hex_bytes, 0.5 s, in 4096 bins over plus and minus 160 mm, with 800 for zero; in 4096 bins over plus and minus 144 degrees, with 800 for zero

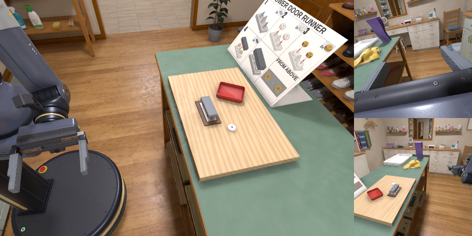R -239 378 165, 33 7 -94, -94 -8 -34, 110. Base. Camera 567, 1 77 64, 100 -2 0

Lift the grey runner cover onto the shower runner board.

8067F37E0800800800000AA6CE6786
